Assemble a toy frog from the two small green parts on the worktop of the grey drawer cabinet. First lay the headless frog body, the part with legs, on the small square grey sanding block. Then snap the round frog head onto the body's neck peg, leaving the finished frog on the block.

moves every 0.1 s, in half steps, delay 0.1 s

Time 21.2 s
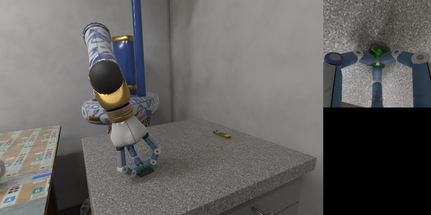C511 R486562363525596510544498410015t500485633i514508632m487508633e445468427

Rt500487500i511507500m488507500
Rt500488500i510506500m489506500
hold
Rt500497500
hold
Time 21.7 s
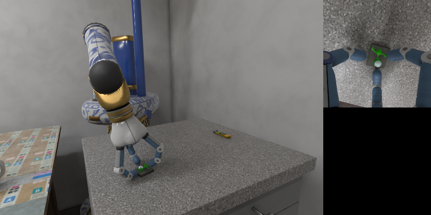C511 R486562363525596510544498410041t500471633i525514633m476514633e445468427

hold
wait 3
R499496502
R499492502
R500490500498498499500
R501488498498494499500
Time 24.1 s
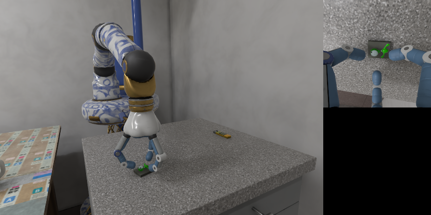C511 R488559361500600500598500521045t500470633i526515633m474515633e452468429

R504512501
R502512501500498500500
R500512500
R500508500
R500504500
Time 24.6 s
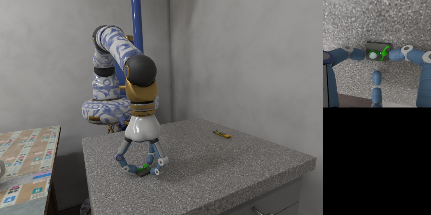C511 R489562362500600500597500525045t500470633i526515633m474515633e453470429

hold
hold
hold
Rt500503500i496498500m505497500
hold
Rt500503500i496498500
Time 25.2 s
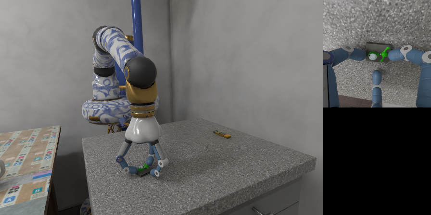C511 R489563361500600500597500525041t500471633i525514633m476514633e453470428

Rt500503499i499499499m502499499
Ri499499499m502499499
Rt500500499i499500500
Rt500500499i498499500m502499499
Rt500501500
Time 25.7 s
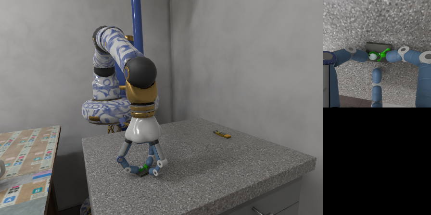C511 R489563361500600500597500525035t500474632i522513632m480512632e453470428

Rt500500501i500499500m500501500
Rt500501501i500500501m498501501
hold
Rt500498500i503502500m496502500
Rt500497500i503502500m497502500
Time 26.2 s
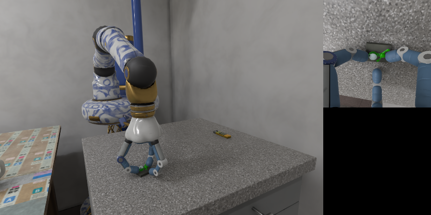C511 R489563361500600500597500525034t500475632i521512633m479512632e453470428

hold
hold
R500498500500506500500
R498498499500516500500
R496498499500524500500
R494500498500528500500
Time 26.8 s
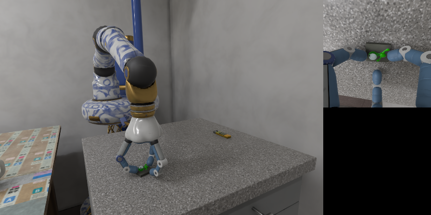C511 R489562361500600500598500520040t500472632i524514633m476514632e453470429

R496500499500522500500
hold
hold
Rt500504500i498499500m502499500
Rt500503499i498499499m502499499
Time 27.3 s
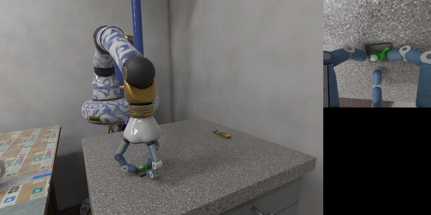C511 R488562361500600500600500505040t500472632i524514633m476514632e453470429

hold
Rt500499500m500500501
Rt500500501i499499500m501499500
hold
Rt500501500i499499500
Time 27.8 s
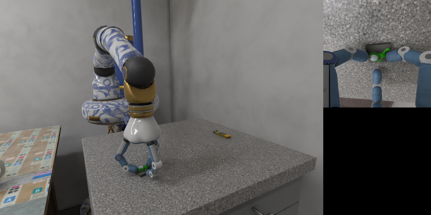C511 R488562361500600500600500505035t500475632i522513632m478513632e453470429

hold
Ri499500500m501499500
Rt500501500i499500501m501500501
Ri499499500m501500500
Rt500501500i499499500m501500500
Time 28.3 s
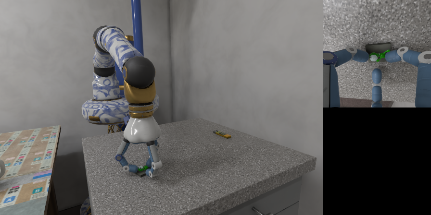C511 R488562361500600500600500505033t500475632i521512632m479512632e453470429

Ri500500501m500500501
Rm500500501
hold
hold
R499498502500498500500i500500499m500500499
R499500502499496502500
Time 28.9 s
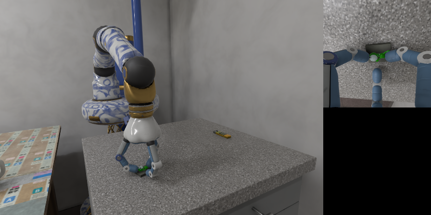C511 R488562361500600500600500505032t500476632i521512633m479512633e453470429

R499500504499492502500
R499500504500490500500
R499498504500488500500
R499498504500486500500
R501500504500486500500
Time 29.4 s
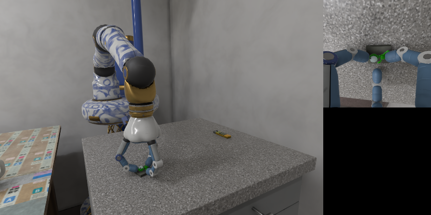C511 R488562362499600500599501513032t500476632i521512632m479512632e453469429

R499500504502486501500
R497500503502486501500
R497500503501488498500
R498500501500490500500
R498500499500492500500
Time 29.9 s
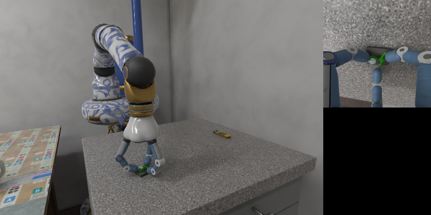C511 R487562363499600500597501524032t500476632i521512632m479512632e452468429

R500500500
hold
hold
hold
hold
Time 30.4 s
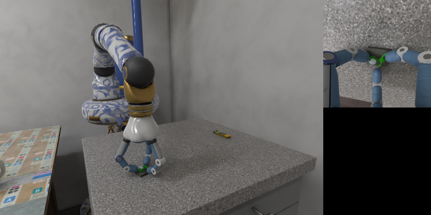C511 R487562363500600500596500529032t500476632i521512632m479512632e452468429

hold
hold
Rt500496500i503502500m496502500
hold
hold
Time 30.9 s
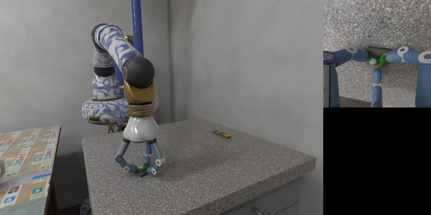C511 R487562363500600500596500529036t500474632i522513632m478513632e452468429

hold
hold
R502498499
R504498495
R506500493
R505500495
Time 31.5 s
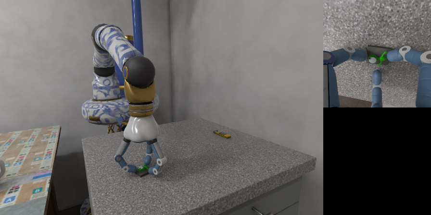C511 R488562362500600500596500529040t500472632i524514632m476514632e452469429

R504500495498502499500
R503500497
hold
hold
hold
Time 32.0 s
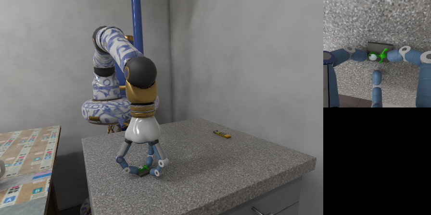C511 R489563361500600500596500528040t500472632i524514632m476514632e453470428

Rt500504500i497498500m504498500
Rt500503499i498499499m502499499
Rt500502500i499499500m501500500
Ri499500500m501500500
Ri499499500m501499500
Ri499500501m501499501
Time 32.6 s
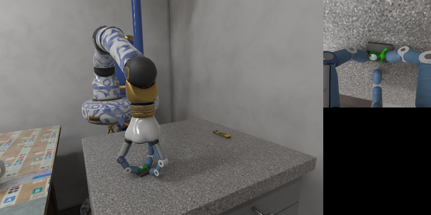C511 R489562361500600500596500528035t500475632i522513632m478513632e453470428

Rt500501500i499499500m501499500
Ri499499500
hold
hold
hold
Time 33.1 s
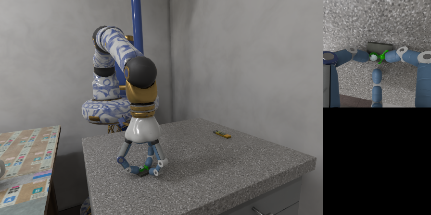C511 R489562361500600500596500528033t500476632i521512632m479512632e453470428

hold
hold
R500500500t500502499i497498499m503498499
Rt500501500i499500500m501499500
Rt500502499i497498499m503499499
R500500500t500504498i494496497m505497497
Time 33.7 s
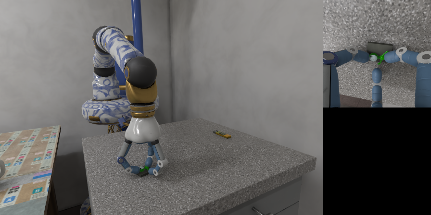C511 R489563361500600500596500528030t500477632i519511632m480511632e453470428

Rt500500501i501500501m500500501
Rt500500501
hold
hold
hold
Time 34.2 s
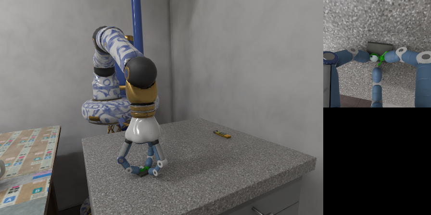C511 R489563361500600500596500528030t500477633i520511633m481511632e453471428

hold
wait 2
Rt500495500i504503500m495503500
Rt500492500i507504500m492504500
Rm493504500
hold
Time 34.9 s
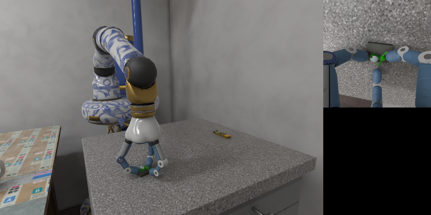C511 R489563361500600500596500528038t500473633i523513633m477513633e453471428

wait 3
R500498500
hold
R500496500
R500492500
R500486500
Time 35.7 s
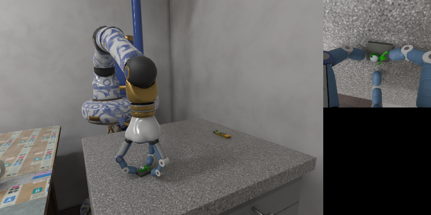C511 R489562361500600500596500528046t500469633i527515633m473515633e453470428

R500482500
R500480500
R500470500
R498456501
R498444501
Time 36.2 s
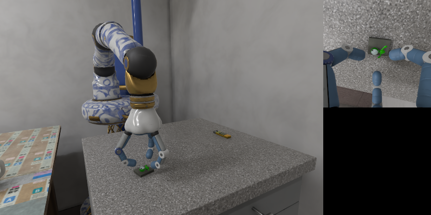C511 R489557361500600499596500528046t500469633i527515633m473516633e452468429

R500442500
R500450500
R500464500
R500478500
R500492500
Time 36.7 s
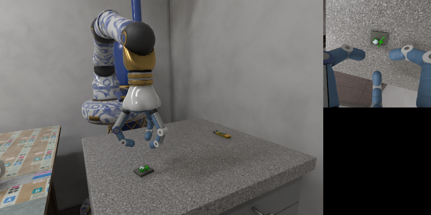C511 R489544361500600499596500528046t500469633i527515633m473516633e451461431

hold
hold
hold
hold
hold
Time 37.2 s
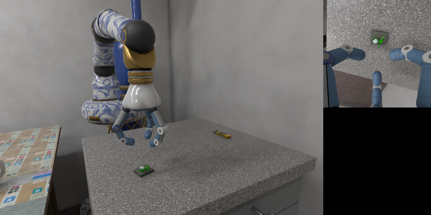C511 R489543361500600499596500528046t500469633i527515633m473516633e452461431

hold
hold
hold
hold
hold
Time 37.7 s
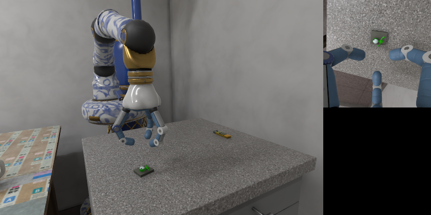C511 R489543361500600500596500528046t500469633i527515633m473516633e452461431

done
